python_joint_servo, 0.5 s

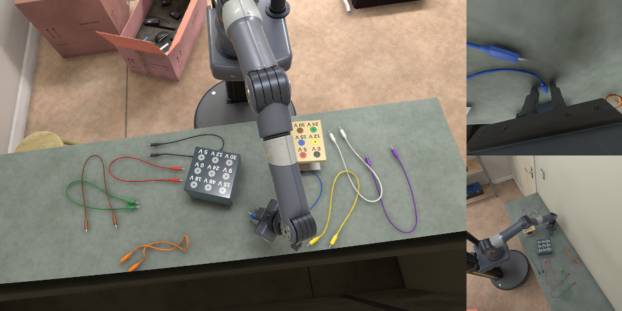R joints -8 86 25 -23 92 -43, 650 -7 15, -31 -43 -85, 82 -58 0, 25. Torso joints 545. Base. Camera 812 -22 968, -36 -4 -93, 9 99 -8
arm.servo_j([-0.134, 1.502, 0.438, -0.395, 1.599, -0.751])
arm.gripper.move(0.025)
torso.move(0.545)
base.move(0.000, 0.000, 0.000)

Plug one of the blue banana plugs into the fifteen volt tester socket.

arm.servo_j([-0.134, 1.506, 0.434, -0.394, 1.600, -0.752])
arm.gripper.move(0.000)
